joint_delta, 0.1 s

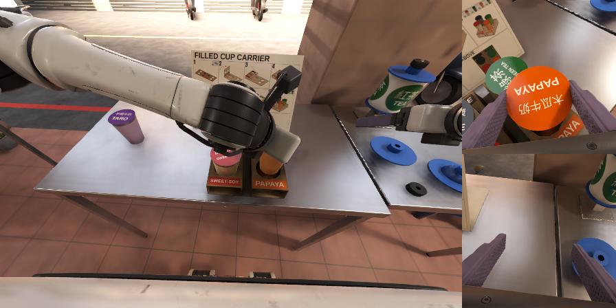R joints 111 93 -104 129 -121 62 50, 496 -412 986, 74 -8 -67, -11 -99 0, 101. L joints 107 14 -99 120 -122 63 79, 431 -113 972, 54 -46 -71, -65 -76 0, 87. Torso joints 301. Base. Camera 147 2 1265, 64 2 -77, 3 -100 0

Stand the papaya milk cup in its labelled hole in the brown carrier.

R500501500501500500500500 L468497479509448502523490 B500500500
